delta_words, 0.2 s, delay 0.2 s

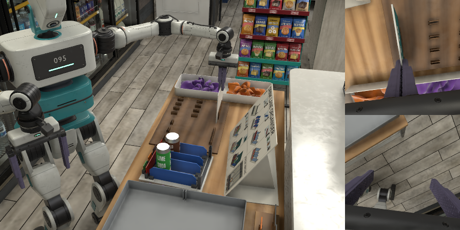R -386 730 845, 0 100 0, -78 0 -62, 128. L 223 828 1562, 0 100 1, -97 -1 25, 2. Base. Camera 968, 0 53 85, 100 1 0

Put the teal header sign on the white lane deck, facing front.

L up 58 near 3 tipaway 0 close 2 B500500500
